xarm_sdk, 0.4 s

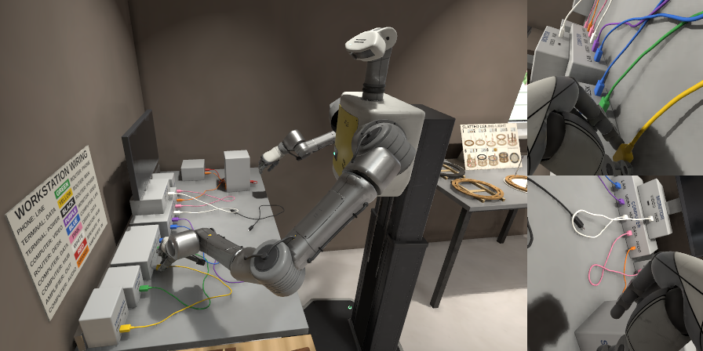R 362 -497 142, 26 -46 -85, 87 50 0, 19, tips 15 26 134, 16 76 135, 7 47 80, -11 44 71. L 741 90 38, 55 2 -83, -14 99 -7, 6, tips 16 -35 134, 19 -64 135, 7 -49 68, -12 -47 60. Base. Camera 403 925 776, -2 -91 -42, -100 2 1
right.set_servo_cartesian([362.4, -496.9, 142.3, -179.8, 32.3, 120.2])
right.set_gripper_position(154)
right.move_thumb(14.6, 26.3, 134.3)
right.move_index(16.1, 75.9, 135.4)
right.move_middle(6.7, 46.7, 79.7)
right.move_ring(-10.9, 43.8, 71.3)
left.set_servo_cartesian([740.6, 90.0, 37.6, -174.9, 33.2, -169.1])
left.set_gripper_position(46)
left.move_thumb(15.9, -34.6, 134.0)
left.move_index(18.5, -64.2, 135.3)
left.move_middle(7.0, -48.5, 67.7)
left.move_ring(-11.6, -47.1, 59.9)
base.move(0.0, 0.0, 0.0)

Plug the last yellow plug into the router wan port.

right.set_servo_cartesian([362.4, -497.1, 142.2, -179.7, 32.3, 120.2])
right.set_gripper_position(156)
right.move_thumb(14.4, 26.5, 134.2)
right.move_index(15.9, 75.3, 135.3)
right.move_middle(6.5, 47.0, 80.1)
right.move_ring(-10.9, 44.1, 70.5)
left.set_servo_cartesian([747.9, 90.7, 37.8, -174.8, 33.1, -169.1])
left.set_gripper_position(0)
left.move_thumb(11.9, -46.3, 130.1)
left.move_index(19.0, -53.2, 131.2)
left.move_middle(7.0, -48.3, 67.4)
left.move_ring(-11.5, -47.2, 60.0)
base.move(0.1, 0.0, 0.0)
